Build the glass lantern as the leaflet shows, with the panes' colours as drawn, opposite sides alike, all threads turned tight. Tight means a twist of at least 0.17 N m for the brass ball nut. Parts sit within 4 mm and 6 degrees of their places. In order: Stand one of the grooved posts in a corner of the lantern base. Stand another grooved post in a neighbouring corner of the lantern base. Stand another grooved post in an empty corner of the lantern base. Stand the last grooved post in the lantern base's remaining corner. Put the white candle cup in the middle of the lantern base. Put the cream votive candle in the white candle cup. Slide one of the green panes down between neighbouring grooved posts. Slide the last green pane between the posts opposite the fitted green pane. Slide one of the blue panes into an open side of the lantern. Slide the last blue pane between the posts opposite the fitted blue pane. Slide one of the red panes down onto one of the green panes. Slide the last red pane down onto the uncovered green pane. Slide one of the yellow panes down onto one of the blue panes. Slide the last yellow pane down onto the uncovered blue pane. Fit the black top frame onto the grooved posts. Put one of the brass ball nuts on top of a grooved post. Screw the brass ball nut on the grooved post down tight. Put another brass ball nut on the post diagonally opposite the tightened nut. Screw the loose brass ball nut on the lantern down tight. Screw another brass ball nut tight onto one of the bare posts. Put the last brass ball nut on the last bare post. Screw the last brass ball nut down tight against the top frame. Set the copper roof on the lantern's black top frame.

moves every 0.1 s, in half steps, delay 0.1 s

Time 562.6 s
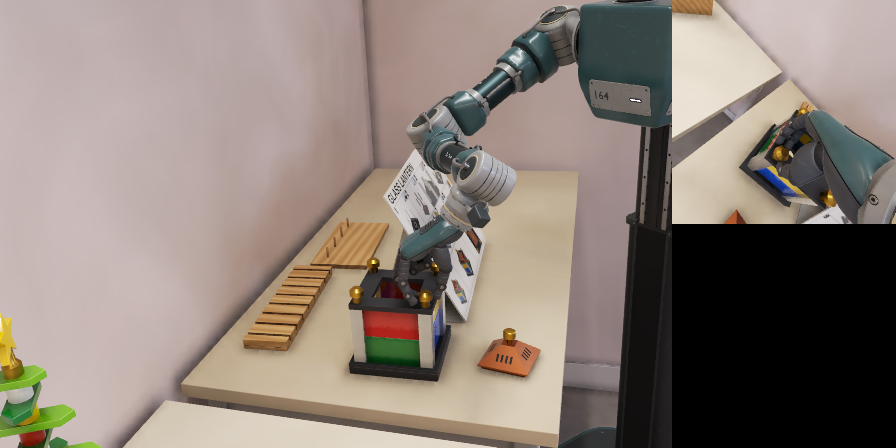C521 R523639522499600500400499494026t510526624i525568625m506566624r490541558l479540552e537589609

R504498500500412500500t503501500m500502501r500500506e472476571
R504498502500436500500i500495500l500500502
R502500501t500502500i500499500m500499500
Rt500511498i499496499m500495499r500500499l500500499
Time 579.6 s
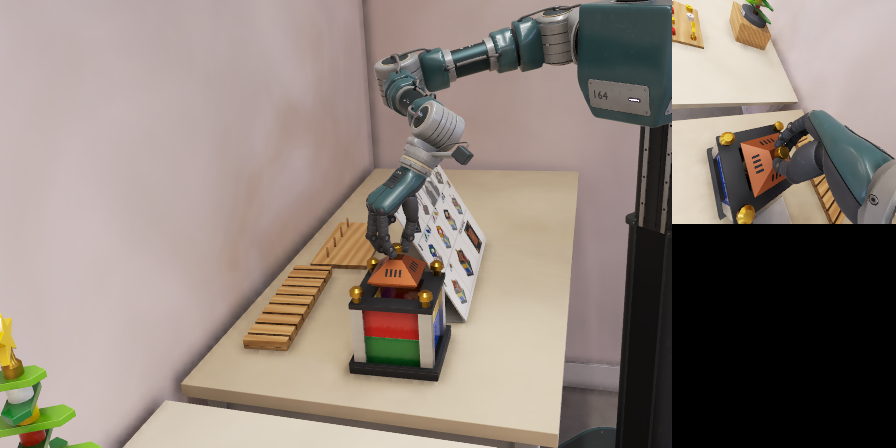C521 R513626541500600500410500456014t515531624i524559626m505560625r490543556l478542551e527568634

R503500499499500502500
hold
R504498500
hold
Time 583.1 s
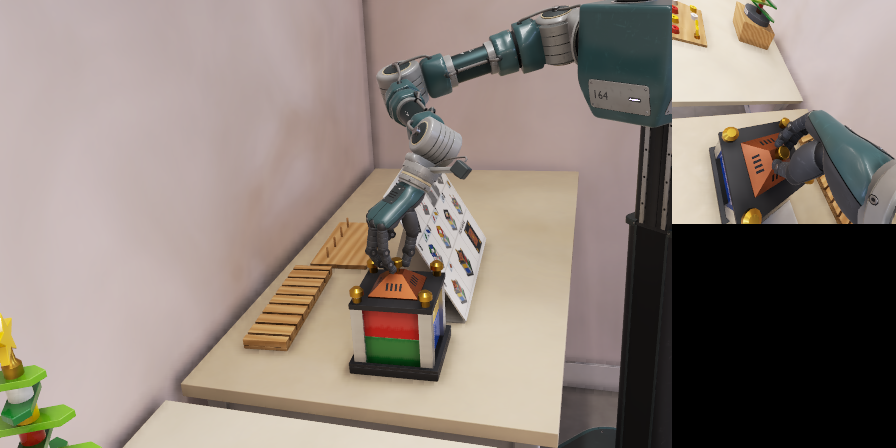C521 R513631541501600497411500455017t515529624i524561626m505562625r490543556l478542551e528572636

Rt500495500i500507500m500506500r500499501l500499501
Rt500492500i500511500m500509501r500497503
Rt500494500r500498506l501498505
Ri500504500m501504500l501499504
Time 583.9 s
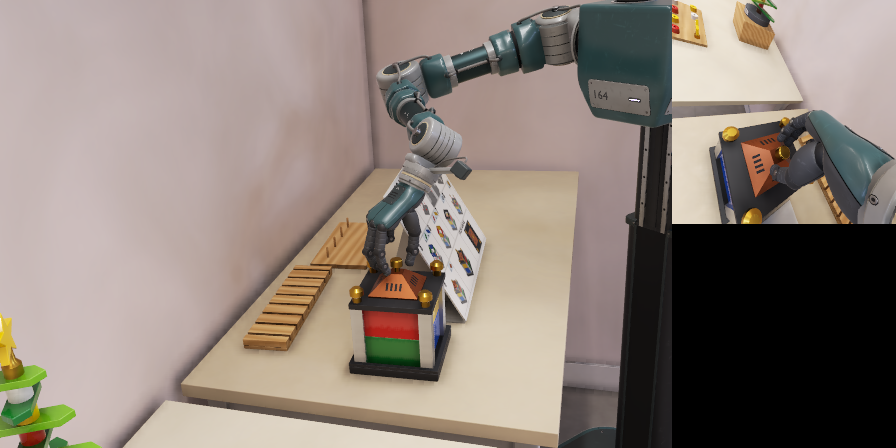C521 R513632541501600497411500455036t514521624i524572626m506572625r490540563l478539558e528572636

Rr500500502
Rr500500502l501500501
hold
R504496500
R504482500e496484498
R504462500t501498500i500502500m500503500
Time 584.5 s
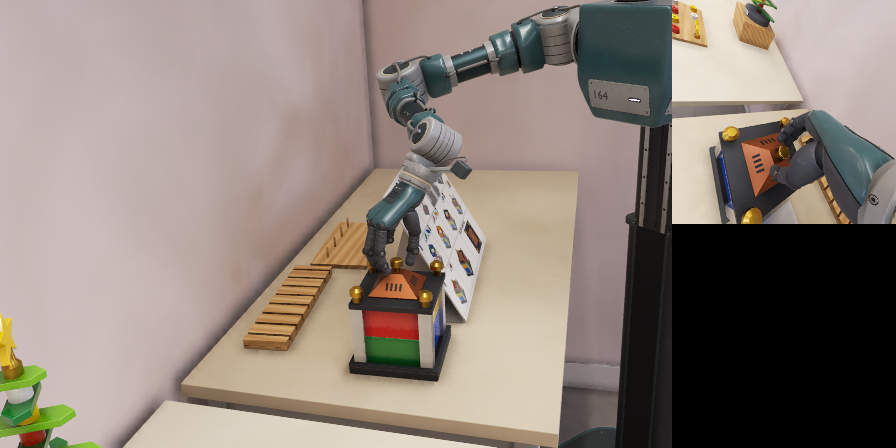C521 R513631541501600497411500455036t514521624i524572626m506572625r490540566l479539560e528572636

R510444503t501492500i500508500m500508500
R520434508t500489500i500512500m500512500
R536434517t500491500m500509500
R551440522
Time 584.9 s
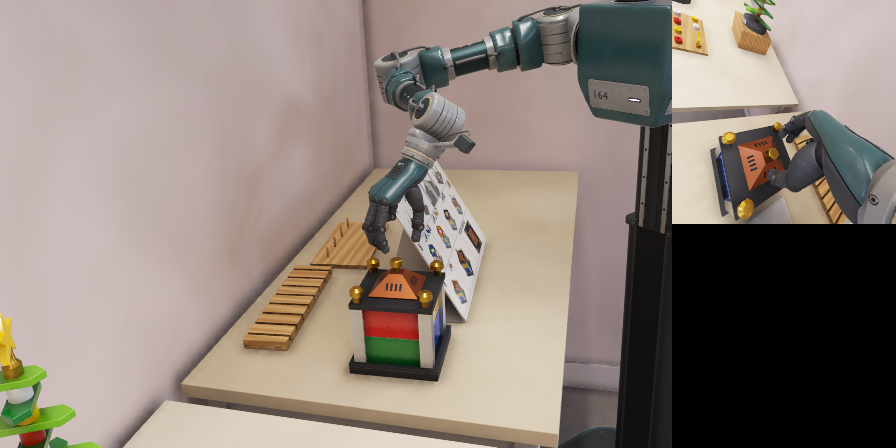C521 R517617543501600497411499455057t515511625i524583626m506583625r490540566l479539560e526565639

R550454521
R536470517
R519486508e499486502
hold
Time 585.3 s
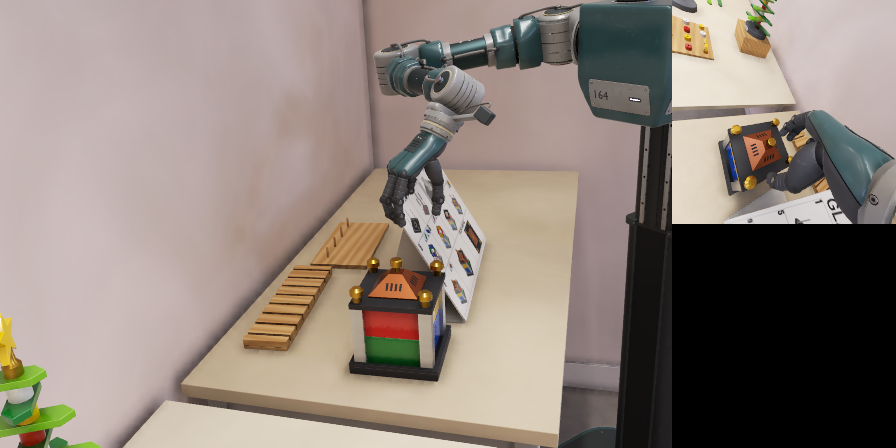C521 R524610546501600497411499455060t515509625i524584626m506584625r490540566l479539560e526562641

hold
hold
R504498500
hold
hold
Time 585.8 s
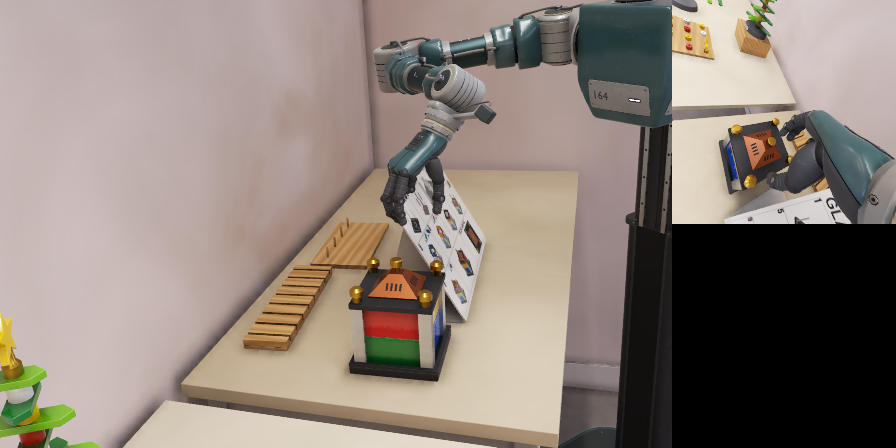C521 R524610546501600497411500455060t515509625i524584626m506584625r490540566l479539560e526561640

hold
hold
hold
hold
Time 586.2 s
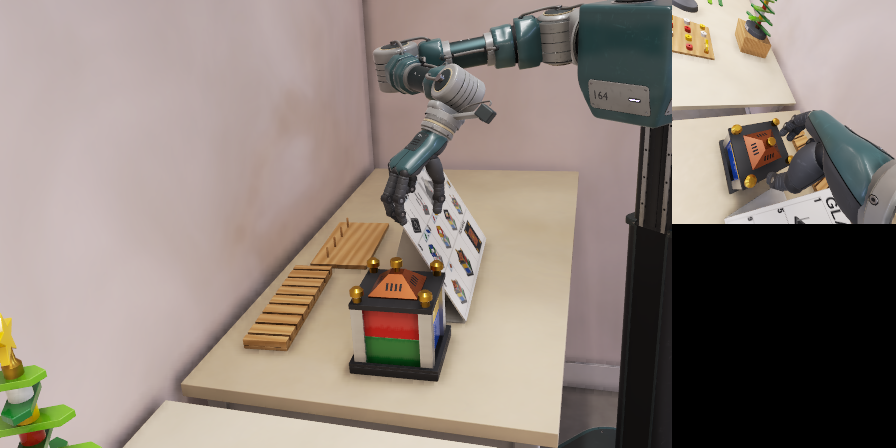C521 R524610546501600497411500455060t515509625i524584626m506584625r490540566l479539560e526561640

hold
hold
hold
hold
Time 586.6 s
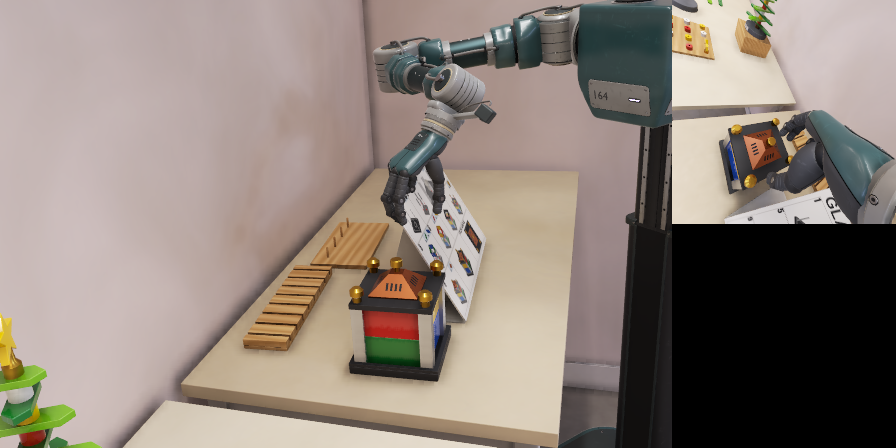C521 R524610546501600497411500455060t515509625i524584626m506584625r490540566l479539560e526561640

done
